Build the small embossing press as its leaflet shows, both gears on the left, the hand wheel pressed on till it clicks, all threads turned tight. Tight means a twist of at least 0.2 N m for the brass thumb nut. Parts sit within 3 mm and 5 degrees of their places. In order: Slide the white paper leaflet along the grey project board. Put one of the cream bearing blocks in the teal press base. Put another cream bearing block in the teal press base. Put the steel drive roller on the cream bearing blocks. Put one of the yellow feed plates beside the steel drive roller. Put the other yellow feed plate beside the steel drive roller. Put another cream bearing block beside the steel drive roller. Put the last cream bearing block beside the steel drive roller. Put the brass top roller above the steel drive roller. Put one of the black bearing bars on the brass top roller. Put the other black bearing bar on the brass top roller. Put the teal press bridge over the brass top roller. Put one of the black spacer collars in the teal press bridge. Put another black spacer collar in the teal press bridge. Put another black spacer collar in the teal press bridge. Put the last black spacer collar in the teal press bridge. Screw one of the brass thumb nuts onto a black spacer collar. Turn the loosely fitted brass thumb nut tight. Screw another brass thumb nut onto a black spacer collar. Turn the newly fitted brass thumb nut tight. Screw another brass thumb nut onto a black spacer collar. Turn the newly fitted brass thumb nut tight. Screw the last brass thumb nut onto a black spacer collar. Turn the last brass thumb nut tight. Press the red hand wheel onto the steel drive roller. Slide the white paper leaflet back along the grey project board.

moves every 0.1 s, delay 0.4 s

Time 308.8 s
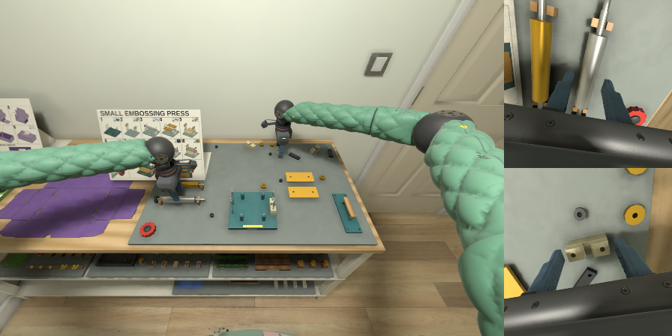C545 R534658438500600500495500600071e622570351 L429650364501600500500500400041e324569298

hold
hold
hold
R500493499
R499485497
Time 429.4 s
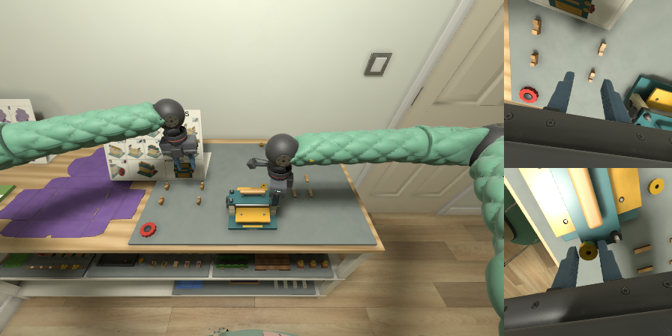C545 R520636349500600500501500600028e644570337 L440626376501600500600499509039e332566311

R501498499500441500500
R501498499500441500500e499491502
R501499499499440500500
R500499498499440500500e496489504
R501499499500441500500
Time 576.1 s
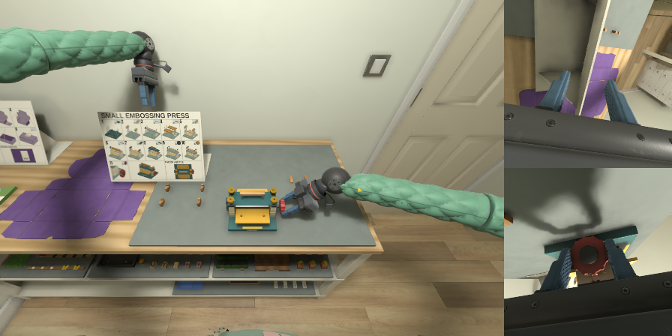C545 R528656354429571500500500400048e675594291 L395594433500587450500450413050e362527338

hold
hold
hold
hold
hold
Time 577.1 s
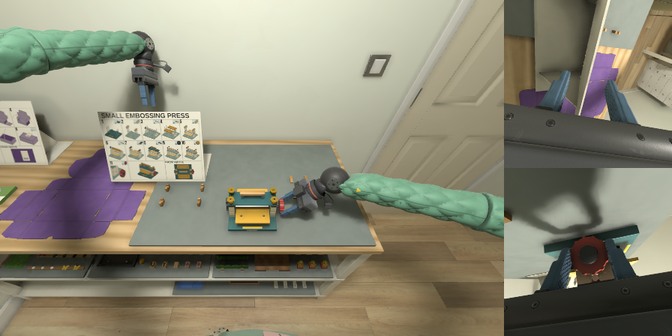C545 R528656354430571500500500400048e674595292 L395594433500587450500450413050e361527338

R497499499
hold
R497499497
hold
R497498499
R498498500
R499499499
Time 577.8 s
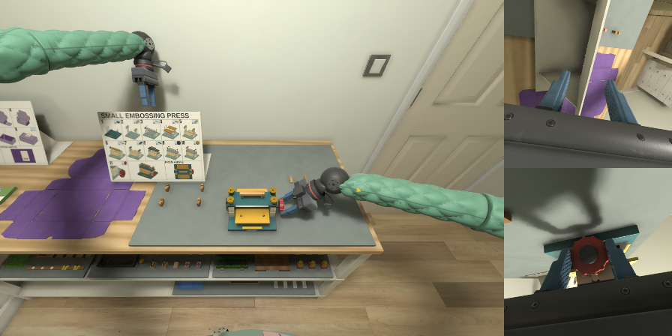C545 R527656354429571500500500400048e674595292 L395594433500587450500450413050e361527338

R499499498
R498499498
R497499499
R496499499
R497499499
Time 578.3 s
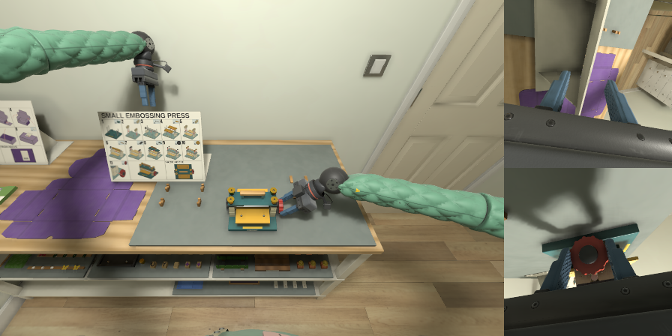C545 R527656354429571500500500400048e674595292 L395594433500587450500450413050e362527338

R497498499
R497498499
R496499499
R496499499500500501500
R495499499
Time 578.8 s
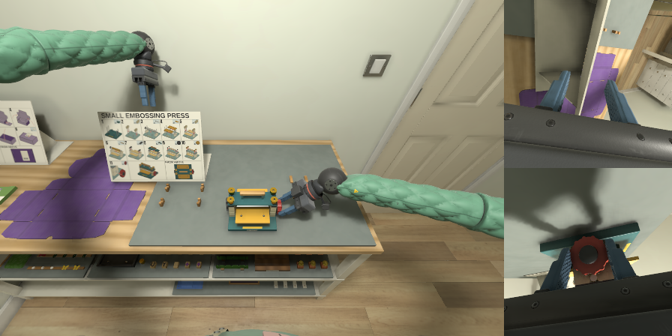C545 R525656353429571500500500400048e673596293 L395594433500587450500450413050e361527338

hold
R495498499
R495498498500499500500
hold
hold
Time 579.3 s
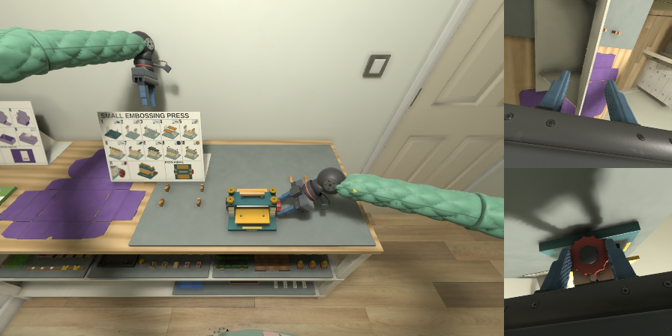C545 R524656354429570500501500400048e673596294 L395594433500587450500450413050e361527338

R499498499500500500500
hold
hold
hold
hold
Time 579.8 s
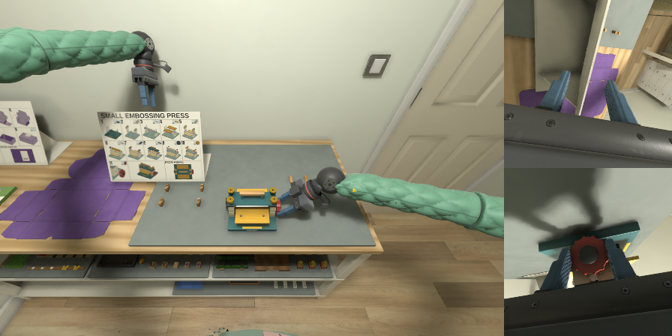C545 R524656353430571499501500400048e672596294 L395594433500587450500450413050e361527338

hold
R497499499
R495499499
R494499499
R492499499
R490499499
R489499499
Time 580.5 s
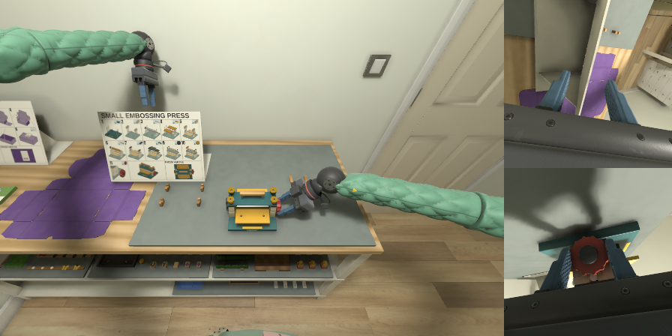C545 R525656353430571499501500400048e673596294 L395594433500587450500450413050e361527338

R498498499500500500500
hold
hold
L500498498
hold
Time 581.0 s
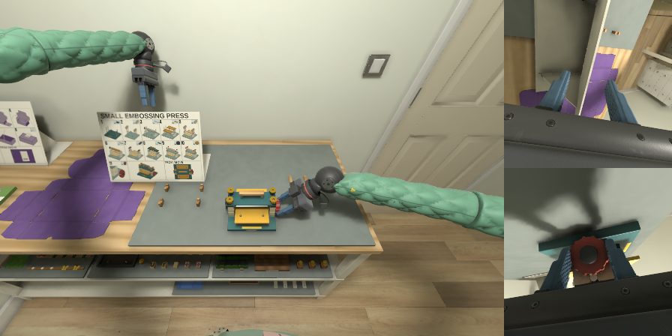C545 R523656354430572499501499400048e671597295 L395594433500587450500450413050e361527338

hold
hold
R499498498501500501500
R501498498
R504498498
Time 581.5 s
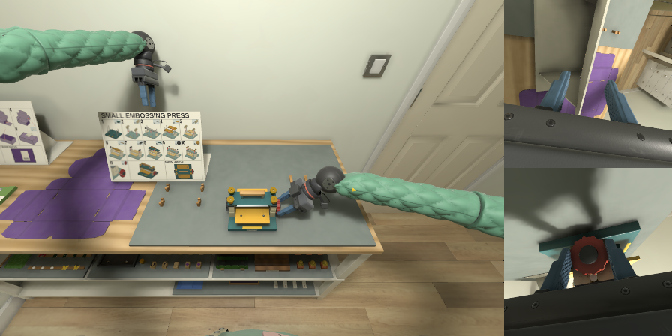C545 R524656354430572499501499400048e672596294 L395594433500587450500450413050e361527338

R506498499
R506498499
R500499499500500500500
hold
hold
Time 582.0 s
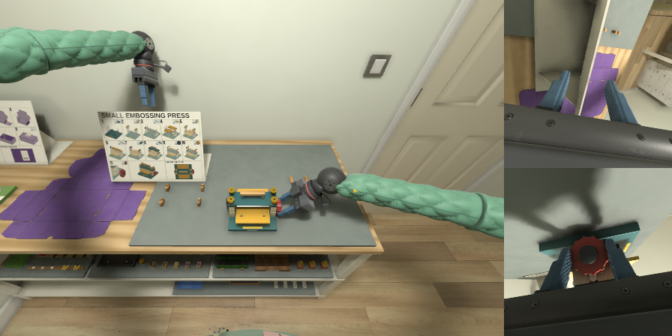C545 R526656353430571500501500400048e673596293 L395594433500587450500450413050e362527338

hold
hold
hold
R500498499 L500505494
R499498499 L500512489
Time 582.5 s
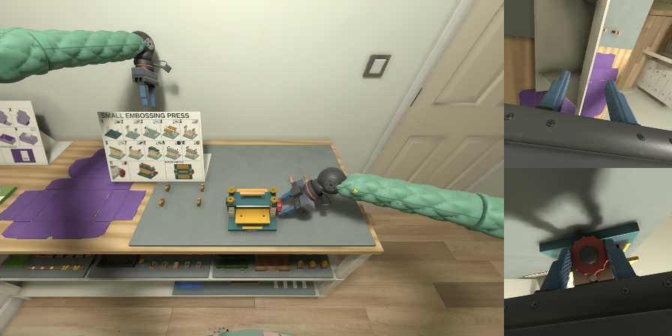C545 R525656353430571500501500400048e673596293 L395594433500587450500450413050e361527338

R498498499 L499519486
L498521485
L499519486e499511501
L499515488e501508502
L500508492
hold
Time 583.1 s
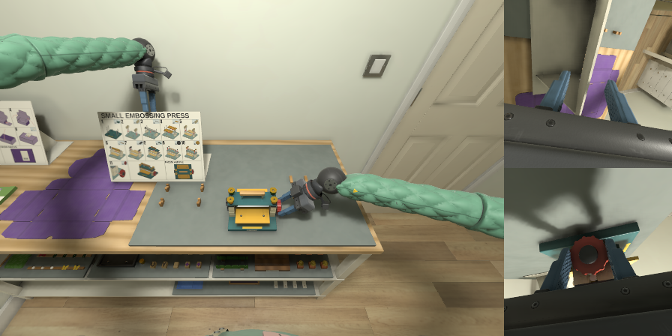C545 R525656353430571500501500400048e673596293 L395600429500587450500450413050e358529336

hold
R500499499500499500513 L500499499500500500460
L499499499500500500460
L499498499500500500460
R500499499500500500500 L500498498500500500473
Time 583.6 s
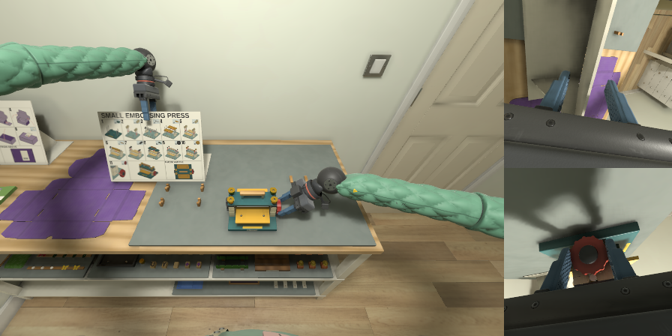C545 R525656353430571500501500400048e673596294 L395606426500587450500450413050e355531334

R500499499
hold
R500497499 L500498499
R500491499 L500492499
R503483498500500499500 L501486499
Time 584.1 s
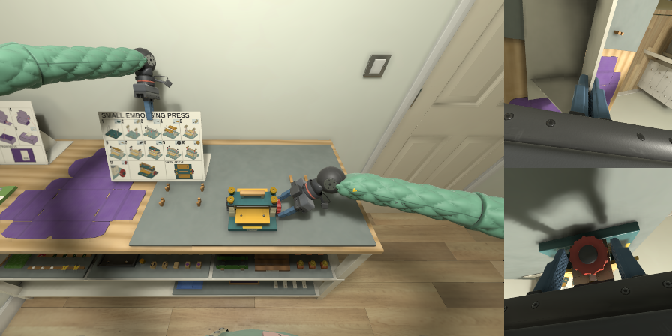C545 R525656353430571499501500400061e673596294 L395606426500587450500450413003e355531334

R512473493500500495500 L506482498
R523465488500500490500 L514482497
R533461484501500485500 L526487497e518498514
R538462481500500482500 L536493497e522500517
R539464481500500482500 L541498498e524502518
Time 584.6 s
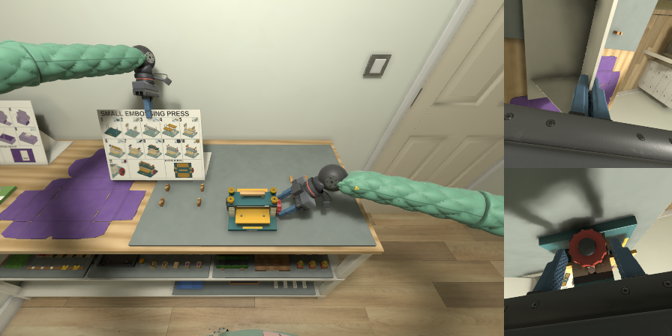C545 R526652353430572499501500400061e674595293 L395603425500587450500450413003e355530333

R537467483500500483500 L542499498e525504519
R528474487500500487500 L540498498e525503518
R518482491499500491500 L540498497e526502518
R508491495 L540498497
R502496497500499498500 L540498497
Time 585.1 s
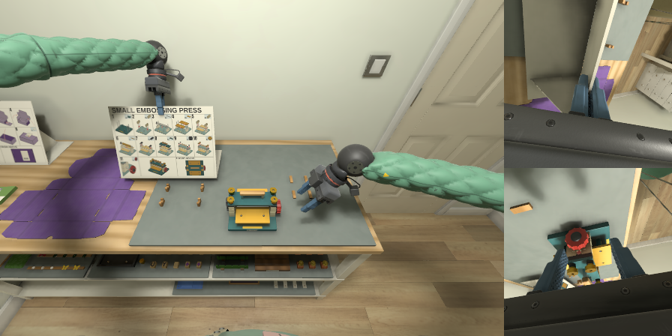C545 R543634345452588500501501400061e681580288 L410600425500587450500450413003e359528337

R500499499 L540498497e527506518
L540497497e528503517
L540497497e529504517
L539498496e530504517
L540498497e531506517
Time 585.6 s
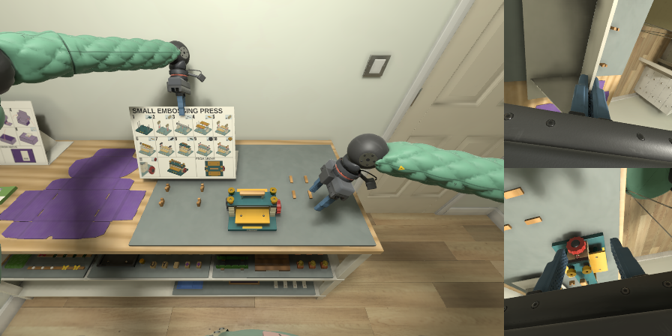C545 R550628342462592500501500400061e683574285 L432600424500587450500450413003e368527342

L539498497e532505517
L533501498e529507515
L527505497e526510514
L515509498e520511511
L505511498
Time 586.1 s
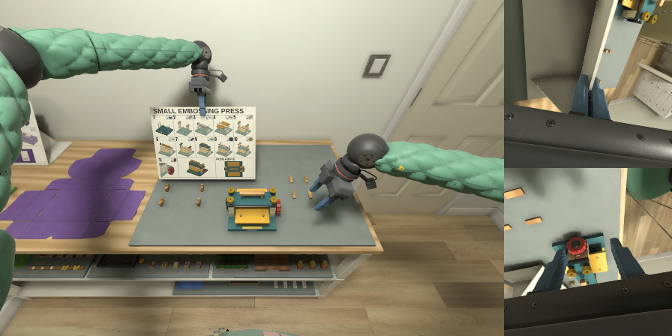C545 R550628342462592500501500400061e683574285 L452600424500587450500450413003e378526348

L500507499
L499502498
hold
hold
hold
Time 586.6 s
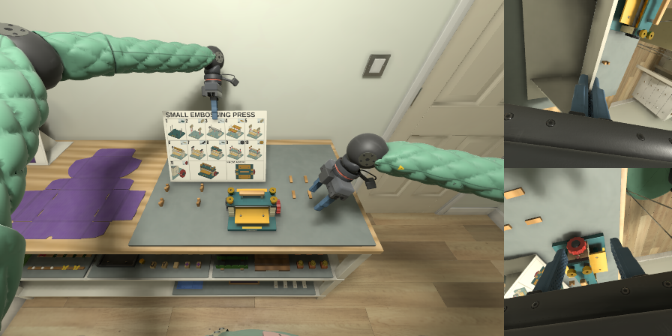C545 R549628342462592500501500400061e683574286 L462604423500587450500450413003e384528352

hold
L497498499
R498499499 L496498499
L496498499
hold
hold
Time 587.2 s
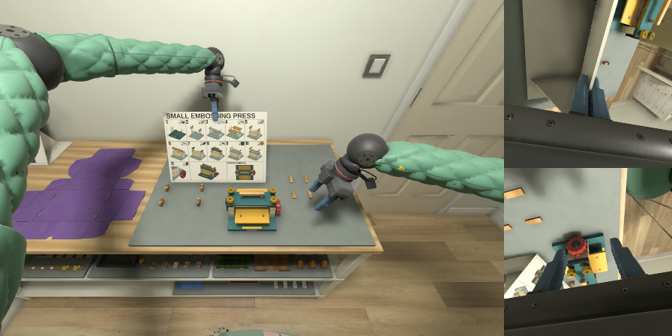C545 R549628342462592500501500400061e683574286 L462605423500587450500450413003e385529352

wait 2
L499500499
L499501499
L499502498
L499501498
hold
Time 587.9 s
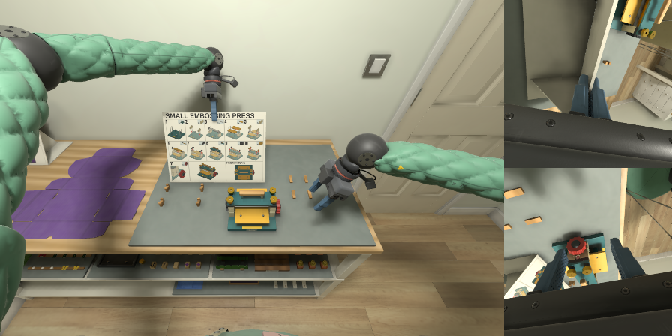C545 R549628342462592500501500400061e683574286 L461605423500587450500450413003e384529352

L499498499
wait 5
L498498498500500500540
L498498498500500500540
L498499498500500500540
L499499499500500500533
hold
